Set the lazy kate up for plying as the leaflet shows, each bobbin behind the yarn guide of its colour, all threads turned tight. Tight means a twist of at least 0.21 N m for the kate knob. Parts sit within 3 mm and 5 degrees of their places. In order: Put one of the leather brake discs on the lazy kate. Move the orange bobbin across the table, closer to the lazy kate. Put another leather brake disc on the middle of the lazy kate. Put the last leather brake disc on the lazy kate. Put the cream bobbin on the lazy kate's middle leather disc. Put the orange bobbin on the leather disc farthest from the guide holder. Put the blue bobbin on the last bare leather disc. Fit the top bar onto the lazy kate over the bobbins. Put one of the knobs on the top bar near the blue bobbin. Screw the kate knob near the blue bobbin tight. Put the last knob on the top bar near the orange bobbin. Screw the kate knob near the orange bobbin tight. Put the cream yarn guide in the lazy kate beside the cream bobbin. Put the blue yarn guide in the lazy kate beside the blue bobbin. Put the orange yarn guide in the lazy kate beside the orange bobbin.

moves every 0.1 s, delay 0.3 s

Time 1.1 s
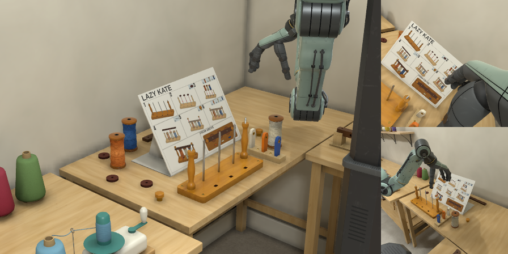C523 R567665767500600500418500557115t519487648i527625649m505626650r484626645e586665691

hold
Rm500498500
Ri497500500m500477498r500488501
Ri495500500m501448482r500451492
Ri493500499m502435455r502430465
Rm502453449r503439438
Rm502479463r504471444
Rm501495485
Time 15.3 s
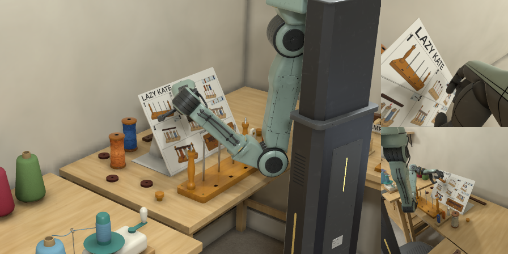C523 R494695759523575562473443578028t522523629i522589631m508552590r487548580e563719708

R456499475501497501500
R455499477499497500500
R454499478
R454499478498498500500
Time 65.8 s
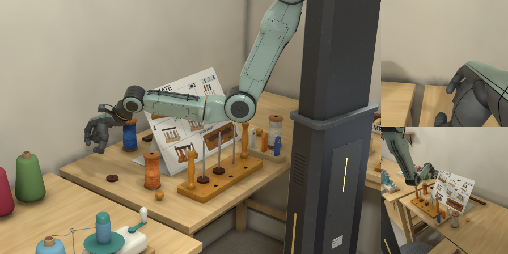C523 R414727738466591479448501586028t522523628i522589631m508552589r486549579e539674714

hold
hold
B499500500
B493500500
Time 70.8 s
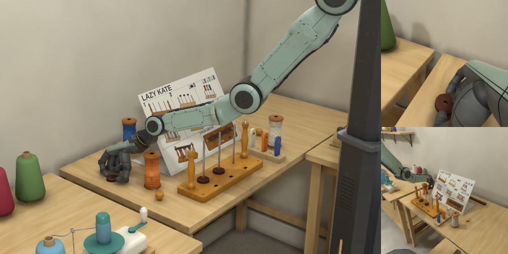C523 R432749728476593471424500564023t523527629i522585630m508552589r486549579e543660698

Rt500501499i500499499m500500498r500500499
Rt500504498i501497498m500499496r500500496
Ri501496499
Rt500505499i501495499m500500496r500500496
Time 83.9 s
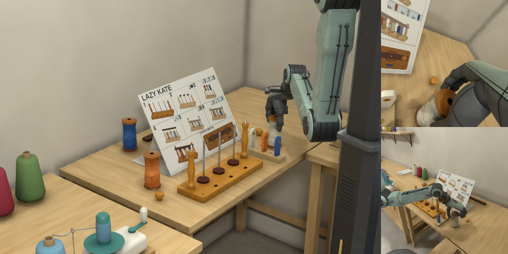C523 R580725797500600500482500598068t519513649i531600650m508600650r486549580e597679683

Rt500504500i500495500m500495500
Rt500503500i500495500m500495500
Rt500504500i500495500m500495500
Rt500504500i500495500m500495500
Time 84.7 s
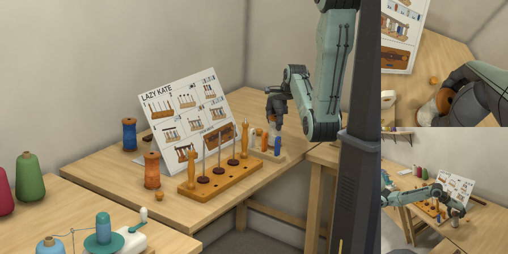C523 R580725797500600500482500598045t520523649i531587650m508587650r486549580e597679683

Rt500508499i499498500m500499499r500500497
Rt501513498i499496499m500498498r500500496
Rt501511498m500496498
R500498500t501511498i500493498m500493498r500500497
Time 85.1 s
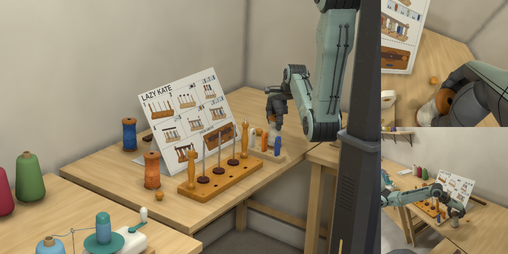C523 R580725797500600500482500598043t520522649i531585650m508583650r486549580e597679683

R500490500i500493499r500500497
R500480500r500500497
R499469500m500494499r500501497
R498460499r500501497
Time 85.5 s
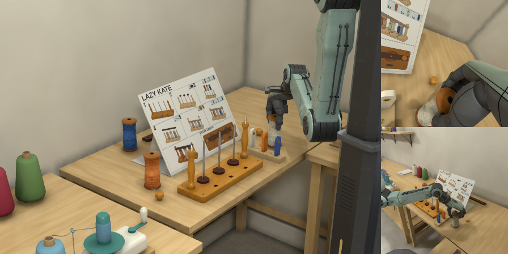C523 R580724797500600500482500598041t520525649i531585650m508585650r486549576e597679683

R497454496
R494451493r500501497
R489451488
R485454483
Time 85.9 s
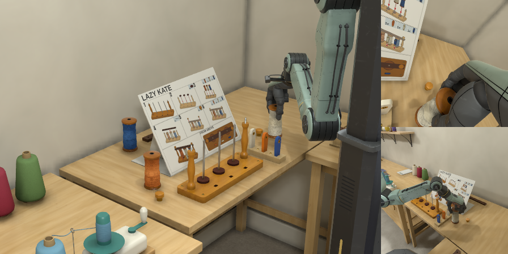C523 R579712797500600501483499598040t520525649i531584650m508584650r486550572e597679686

R480458477r500501498
R476464472
R472472467
R469479464
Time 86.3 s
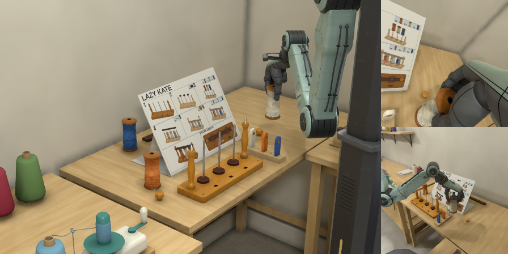C523 R575691792500600501483499598040t520525649i531584650m508584650r486551569e595678690

R467486462
R466492461
R466497460499499500500
R466499460
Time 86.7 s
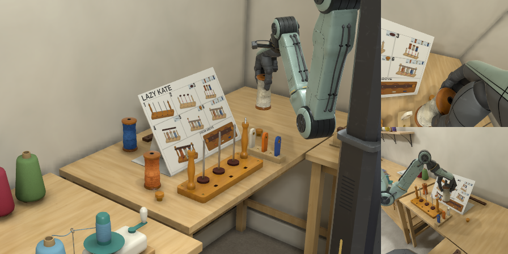C523 R563678778500600501483499598040t520525649i531584650m508584650r486551567e593678688

R466500461
R467501462
R467501462
R467502462
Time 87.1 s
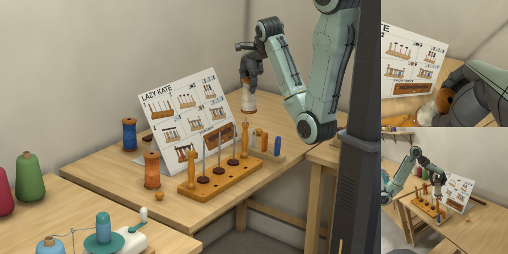C523 R548676761500600501482499598040t520525649i531584650m508584650r486551567e593679681

R467501462
R468502463
R477507473
R488512486
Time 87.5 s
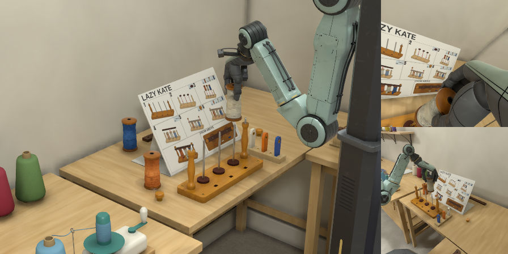C523 R534676744500600501482499598040t520525649i531584650m508584650r486551567e592679678

R495510495
hold
R500500500
hold
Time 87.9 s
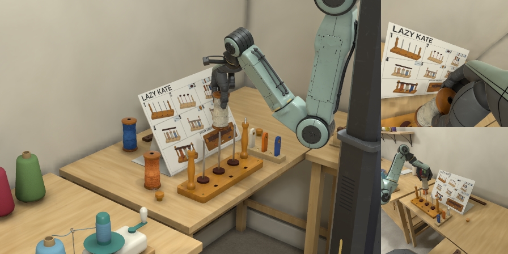C523 R524679733500600501482499598040t520525649i531584650m508584650r486551567e592679677

hold
R501505499
R501510498501500501500
R501515498
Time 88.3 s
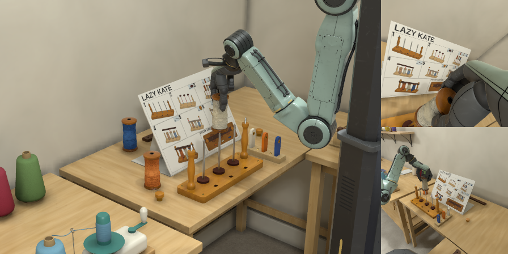C523 R523680732500600500482500598040t520525649i531584650m508584650r486551567e592679677

R500519499
R500528500
R500537500
R500542500
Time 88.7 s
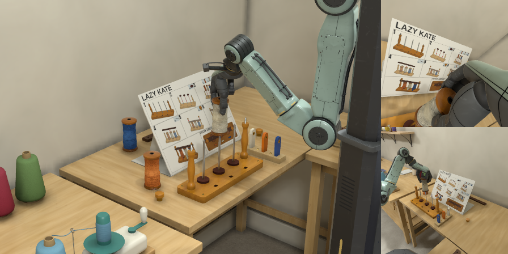C523 R524684732499600501482499598040t520525649i531584650m508584650r486551567e596679675

R500543500
R501541500
R501536500
R500527500
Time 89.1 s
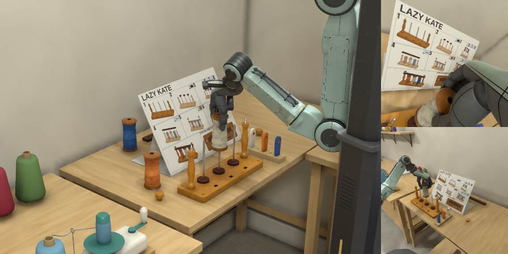C523 R523699732500600501482499598040t520525649i531584650m508584650r486551567e605679671

R500518500
R500509500
hold
hold
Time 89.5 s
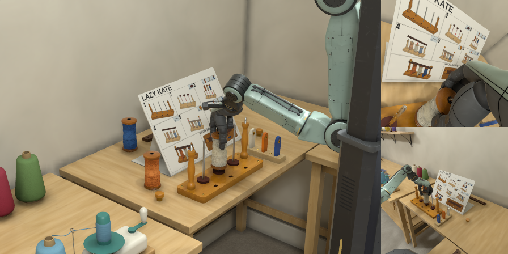C523 R524715732499600501482499598040t520525649i531584650m508584650r486551567e610678669

hold
Rt500506499i499497499m500497499
Rt500501500i500499500m500499500
Rt500499500i500501500m500501500
hold
Rt500499500i500501500m500501500
Ri500501500m500501500
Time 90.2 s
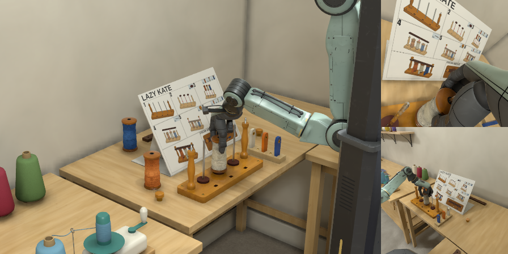C523 R524717732499600501482499598042t520523649i531585650m508584650r486551567e611678668

Rt500496500i500505500m500505500
Rt500493500i500509500m500510500r500498505
Rt500491500i499511500m500512500r500499506
Rt500492500i499510500m500510500r500499506
Rt500496500r500499507
Rr500499506
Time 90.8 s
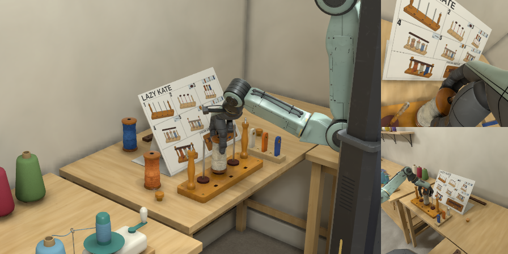C523 R524717732499600501482499598055t520518649i531592650m508592650r486550570e611678668

Rr500499505
hold
R500494500
R500482500
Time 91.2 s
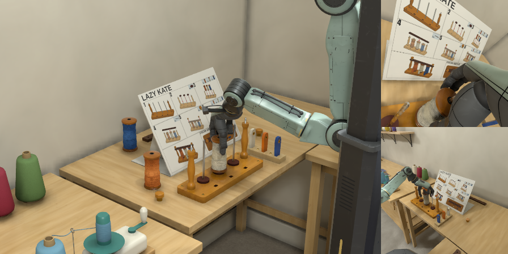C523 R524717732499600501482499598068t519512649i531600650m508600650r486549578e611678668

R499469500
R498459499500499500500
R490459497500497499500
R474467493500496499500
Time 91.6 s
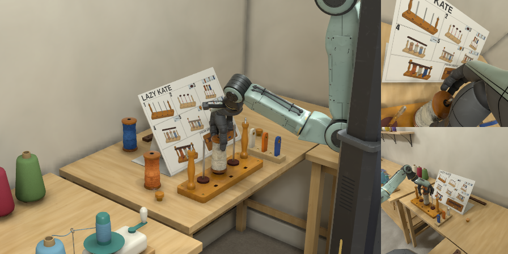C523 R524712732499600501482499598069t519512649i531600650m508600650r486549579e610678669

R460481489499495499500
R452499487499495499500
R450512486499496500500
R450516486500497500500
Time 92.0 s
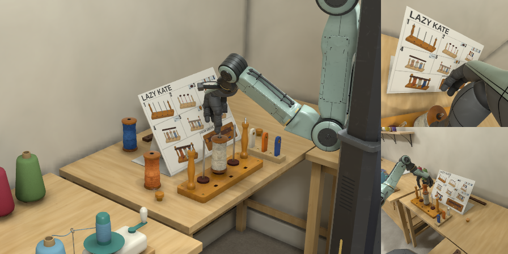C523 R516696730499600501478498597069t519512649i530600650m508600650r486549579e601679673

R450516486500497500500
R450516486499496501500
R450517486499496501500
R451517486499496501500
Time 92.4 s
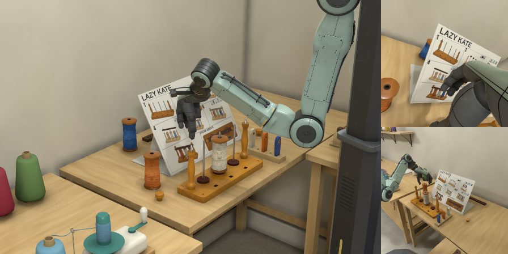C523 R494701724501600501472499596069t519512649i530600650m508600650r486549579e585679677

R459517488500497501500
R473517493500498501500
R487514496
R496507499
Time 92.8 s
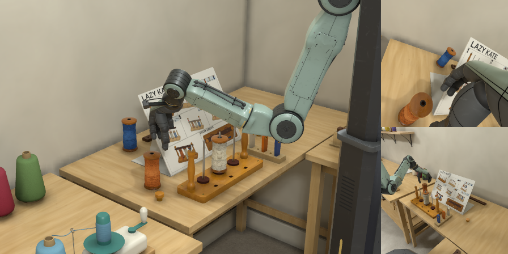C523 R472708718501600500467500594069t519512649i530600650m508600650r486549579e569675679

hold
hold
hold
R500508500
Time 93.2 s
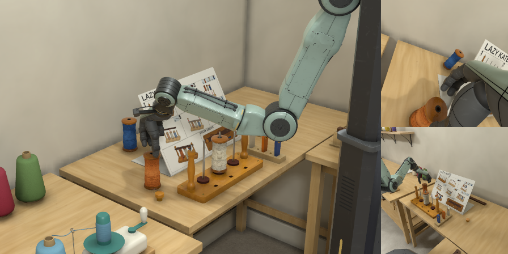C523 R467712716501600500465500594069t519512649i530600650m508600650r486549579e564674678

R500516500
R501521500
R501522500
R501519500
